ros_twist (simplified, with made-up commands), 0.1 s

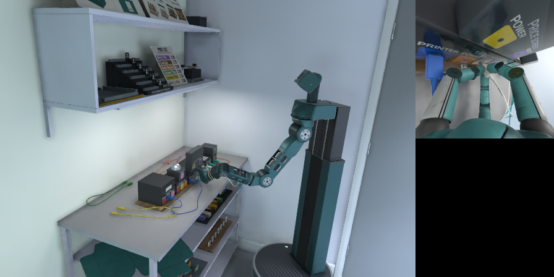R 605 -239 893, 4 -94 -35, -89 -19 40, 8, tips 0 -8 150, 12 7 152, -13 7 152. Base. Camera 1141 1411 1671, -32 -90 -30, -95 32 4

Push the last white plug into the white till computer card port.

twist: {linear: {x: 0.000, y: 0.000, z: 0.000}, angular: {x: 0.00, y: 0.00, z: 0.00}}
gripper: {position: 0.000}
thumb: {thumb_x: 0.000, thumb_y: 0.000, thumb_z: 0.000}
index: {index_x: 0.000, index_y: 0.000, index_z: 0.000}
middle: {middle_x: 0.000, middle_y: 0.000, middle_z: 0.000}
cmd_vel: {linear: {x: 0.000, y: 0.000}, angular: {z: 0.00}}
